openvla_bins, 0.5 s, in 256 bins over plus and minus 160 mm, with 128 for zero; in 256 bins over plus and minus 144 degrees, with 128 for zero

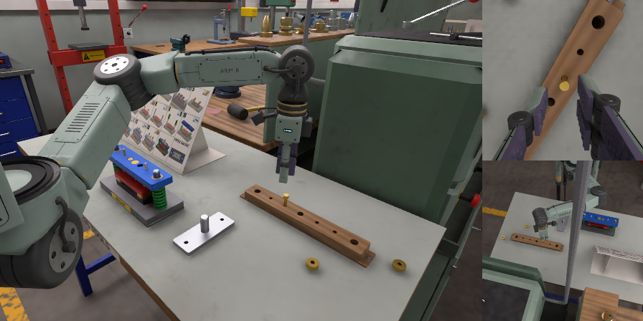R 103 26 714, -3 88 47, 24 -45 86, 28. Base. Camera 485, 2 -88 -47

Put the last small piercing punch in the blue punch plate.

134 141 133 128 128 128 60 128 128 128
